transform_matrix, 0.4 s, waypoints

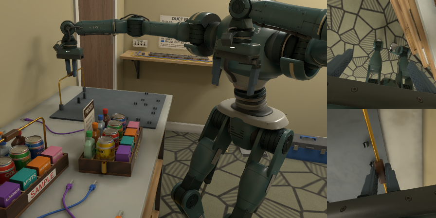R 425 -660 956, -3 2 -100, 67 -74 -4, 16. L 321 145 1092, 0 0 -100, 0 -100 0, 110. Base. Camera 999 599 1304, -64 -69 -35, -75 66 6
right matrix: 0.740 0.672 -0.026 0.425 0.672 -0.740 0.025 -0.660 -0.003 -0.036 -0.999 0.956; gripper: 0.016
left matrix: 1.000 0.001 -0.001 0.321 0.001 -1.000 -0.002 0.145 -0.001 0.002 -1.000 1.092; gripper: 0.110
base: 0.000 0.000 0.000

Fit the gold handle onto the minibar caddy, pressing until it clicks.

right matrix: 0.740 0.672 -0.026 0.425 0.672 -0.740 0.025 -0.660 -0.003 -0.036 -0.999 0.981; gripper: 0.010
